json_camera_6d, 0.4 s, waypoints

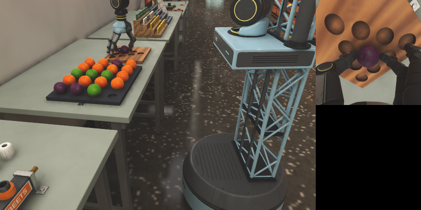R -213 -355 1507, 2 86 51, -86 27 -43, 55, tips 0 -41 176, 30 95 176, 0 37 178, -30 95 177. Camera 1318, -2 -86 -51
{"arm": {"position": [-0.213, -0.355, 1.507], "rotation": [0.505, 0.432, -0.747, -0.863, 0.270, -0.427], "gripper": 0.055, "thumb": [0.000, -0.041, 0.176], "index": [0.030, 0.095, 0.176], "middle": [0.000, 0.037, 0.178], "ring": [-0.030, 0.095, 0.177]}}

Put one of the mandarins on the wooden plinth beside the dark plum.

{"arm": {"position": [-0.213, -0.370, 1.493], "rotation": [0.508, 0.431, -0.746, -0.861, 0.272, -0.430], "gripper": 0.068, "thumb": [0.000, -0.047, 0.176], "index": [0.030, 0.119, 0.161], "middle": [0.000, 0.045, 0.178], "ring": [-0.030, 0.117, 0.163]}}
